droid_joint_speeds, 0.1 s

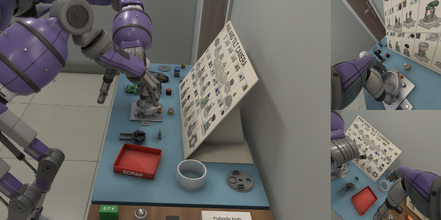R joints 95 56 -40 118 69 -89 29, 518 -207 223, 0 0 -100, 94 34 0, 96, tips 15 -12 123, 21 106 124, 4 106 125, -13 107 122. L joints 124 10 -112 87 83 -104 162, 506 67 39, -1 0 -100, -9 -100 0, 65, tips 16 -6 125, 24 -87 125, 6 -87 125, -10 -43 56. Torso joints 353. Base. Camera 697 -851 633, -12 83 -55, 98 17 6

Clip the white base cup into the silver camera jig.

[0.00, 0.00, 0.00, 0.00, 0.00, 0.00, 0.00, 0.00, 0.000, 0.000, 0.000, 0.000, 0.000, 0.000, 0.000, 0.000, 0.000, 0.000, 0.000, 0.000, -0.04, 0.00, -0.02, -0.02, -0.04, 0.03, 0.00, 0.47, 0.000, 0.000, 0.000, 0.000, 0.000, 0.000, 0.000, 0.000, 0.000, 0.000, 0.000, 0.000, 0.000, 0.000, 0.000, 0.00]
